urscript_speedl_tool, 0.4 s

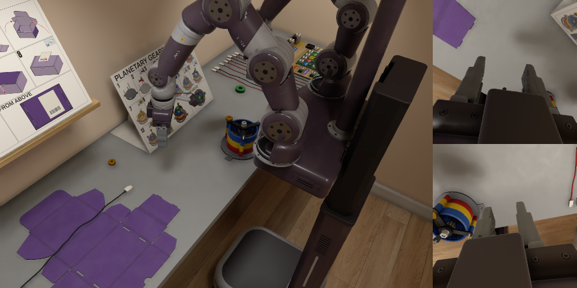R 195 751 1228, 1 100 0, 58 0 81, 34. L -102 766 864, 0 100 0, 5 0 100, 56. Base. Camera 948, 5 67 74, 100 -7 0

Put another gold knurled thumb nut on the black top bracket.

speedl(in_tool([0.001, -0.001, 0.000, 0.00, 0.00, 0.00]), a=5) # right
rq_move(163) # right
speedl(in_tool([0.262, 0.051, 0.089, -0.01, 0.01, -0.49]), a=5) # left
rq_move(103) # left
set_base([0.000, 0.000, 0.000])
